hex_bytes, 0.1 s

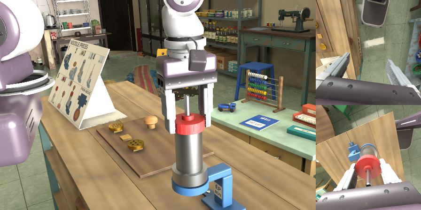R 40 230 552, 0 100 0, -95 0 -30, 58. L -474 94 814, 0 100 0, -98 0 -22, 94. Base. Camera 1287, -2 33 94, 100 6 0

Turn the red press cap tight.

7FF7FA80B80180196D7C9800800800800800800000800800800
